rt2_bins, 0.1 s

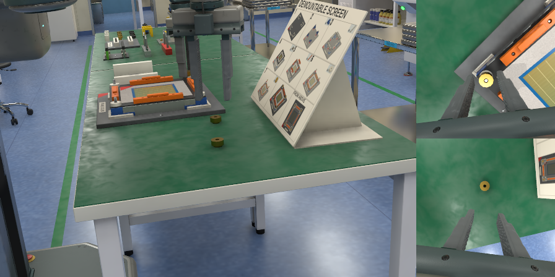R 477 -445 130, 0 0 -100, 91 -41 0, 46. L 505 113 64, 0 0 -100, -59 -81 0, 46. Base. Camera 299 -1424 385, 15 93 -33, 98 -19 -7

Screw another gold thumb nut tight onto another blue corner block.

0 128 128 128 128 128 128 163 128 129 137 128 127 131 163 128 128 128
